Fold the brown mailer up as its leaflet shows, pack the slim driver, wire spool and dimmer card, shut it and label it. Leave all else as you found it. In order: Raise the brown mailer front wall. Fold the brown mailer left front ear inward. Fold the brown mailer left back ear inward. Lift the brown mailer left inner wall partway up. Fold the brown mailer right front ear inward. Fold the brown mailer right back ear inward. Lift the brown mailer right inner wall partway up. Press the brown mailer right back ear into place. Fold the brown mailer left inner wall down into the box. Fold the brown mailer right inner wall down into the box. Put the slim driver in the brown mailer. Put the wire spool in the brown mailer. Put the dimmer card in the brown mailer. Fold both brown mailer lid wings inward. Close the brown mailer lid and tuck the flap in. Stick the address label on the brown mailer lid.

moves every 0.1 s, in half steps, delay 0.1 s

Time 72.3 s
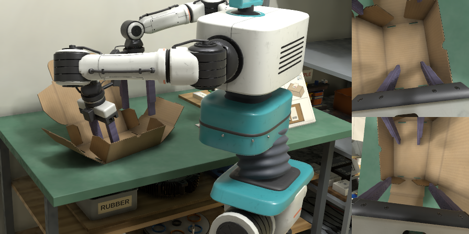C521 R479660675510599492430513570128e538577714 L457680644521595523573500432070e445591557

R513516494504488507500
R509518495508496509500
R506516495505500506500
hold
hold
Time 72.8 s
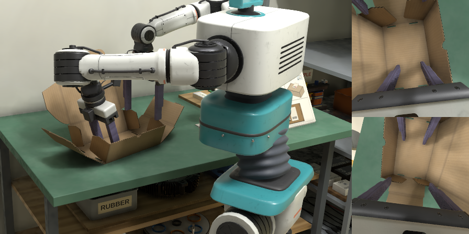C521 R481662674501600499425501566128e541576716 L457680644521595523573500432070e445591557

hold
R498510501500500497460
R495514504503500500460
R497518503500498500460
R500522500
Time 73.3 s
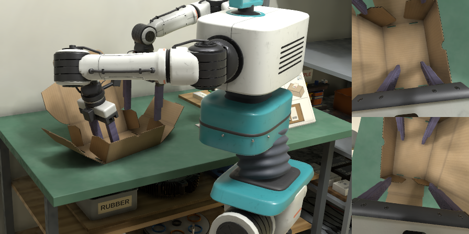C521 R480662675500600501425499566127e540576716 L457680644521595523573500432070e445591557

R503524497497500497460
R504524499498500494460
R503522500499500496472
R503518500
hold
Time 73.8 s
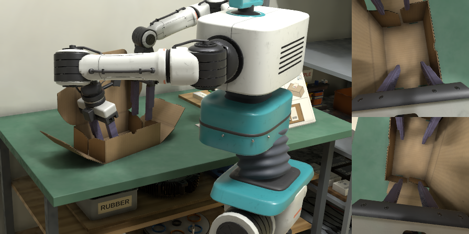C521 R480664674499600501425499566051e540577716 L457680644521595523573500432070e445591558

hold
L499508498500498500491
L499490498499496498500
L497452500
R501516502 L496412501498492501500
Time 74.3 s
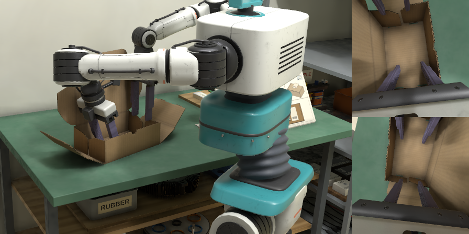C521 R480664674500600501425499566051e540577716 L457676643521595523574500433061e445589556

L488406489495474497500
L477416480489456491500e499450474
L472432477485446489500e501452480
L471448475485442489500e503462482
Re499504498 L471456472484442488500e503472479
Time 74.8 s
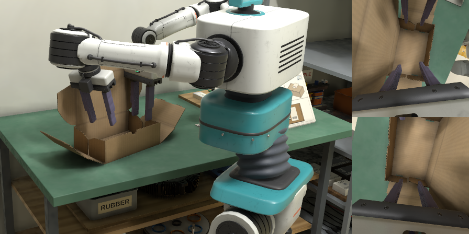C521 R480664674499600501425499566051e540577716 L451654638518596522594490469061e445577550

L467458468484442488500e504470478
L453470456487442488500
L440484441487442488500
L425498422488444486500
L415510412491444487500e509504437
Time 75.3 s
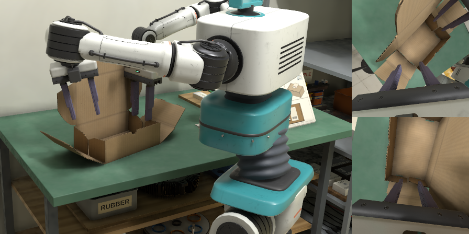C521 R480664674499600501425499566050e540577715 L437647623518596520594477525061e446573539

L412516405489444488500
L410518406489444488500
L417530411491448487500
R501516502 L426544421492454488500
L455572454498472491500e501528492
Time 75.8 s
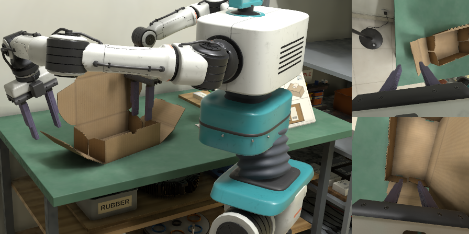C521 R480664674499600501425499566050e540577715 L415654598520596522566471569061e449578526

L488590492505490493500e495534507
L517572525505498496500
L534534542503500497500
L537490545503502497500
L533464541505500496500
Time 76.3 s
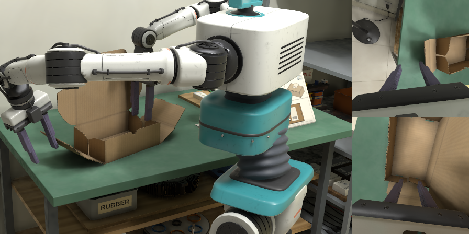C521 R480664674499600501425499566050e540577715 L419666603523594526562465571060e448583529

R501516502497500497500 L533462541506500495500
L535474544509500492500
L539488548512500489500e498502507
L541504547515500487500e498506507
L537512545518500484500e497520505
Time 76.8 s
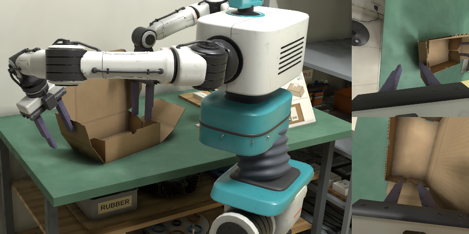C521 R480664675499600501425499566049e540577715 L429660615530589535558454567060e447582530

L535514544521500482500
L535512544521500482500
L535510544518500484500
L534512542511500491500
L533514541
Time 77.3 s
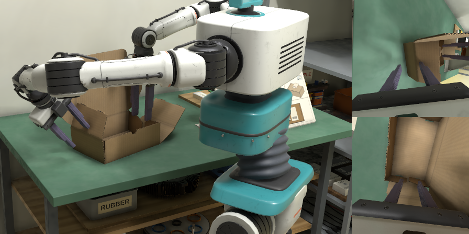C521 R480664675499600501425499566049e540577716 L439663627542576549550435557060e447590532

L534514542495500504500
L535514544489500509500e492482536
L527518535482500516500e491466542
L514520519474500522500
L504524507470500526500
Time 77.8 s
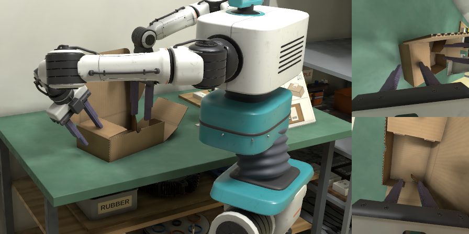C521 R480664675498600502425497566050e540576716 L446666635534586539557449564061e445585541

L503526503468500528500
L500528500467498526500
L497530497469498525500
L492530491471500525500
L488530486474500522500
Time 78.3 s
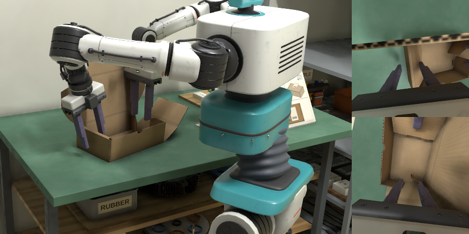C521 R480664675498600502425498566050e540576716 L446673635512598514565482574061e446576557

L484530485477500520500e509486550
L483530483482500516500e509490547
L488518489488500511500e505498524
Le502498509
L497502500
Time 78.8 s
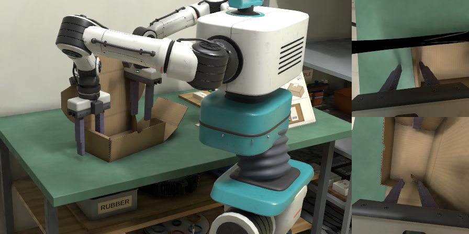C521 R480664675498600502425497566050e540577716 L444678632500600500566500575061e447574566

L497502500
L497502500500500500460
L496504498500500500460
L496504498500500500460
L495504497
L495502497499500498460
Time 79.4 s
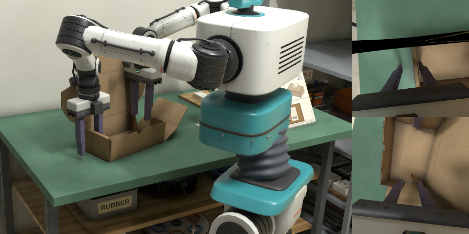C521 R480664675498600502425498566050e540577715 L443678632500600501566499575034e447575566

L493502492497500500477
hold
hold
hold
hold
hold
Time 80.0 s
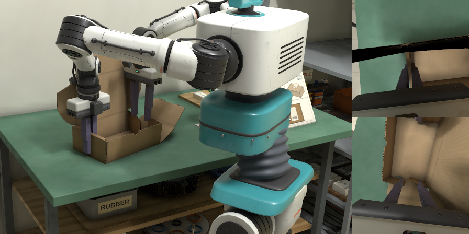C521 R480664674498600501424498565049e540577716 L443678631500600500567500575009e447575566

R507504502499502496460
R507488502497504497460 L497502497
R504460499496508498460 L499504498
R502438496497514500500 L503506503
R503450495495530507500e521472509
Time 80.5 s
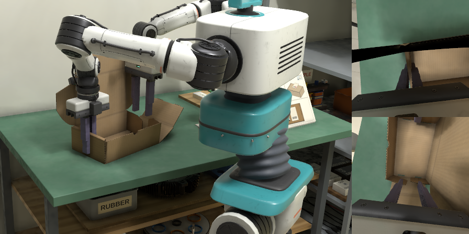C521 R481656674499600499429500570050e542574717 L443678631500600500566500575009e447575566

R506472492494548511500e529480515
R508482491491556514460e534488518
R506484489489556515476e533492516
R505484485489556515500e532492515
R499484477489554518500
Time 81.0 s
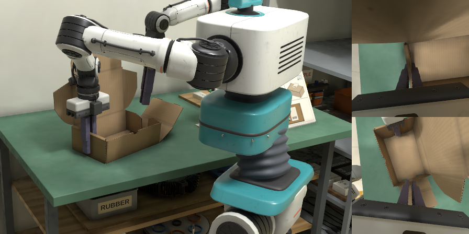C521 R483650671484599495471500596000e551570721 L443678632500600500566500575009e447575566

R482492452491540526500
R464500422492524536500
R454504405493510541500
R452504402494502539500e444520472
R452504399497498540500e433530463
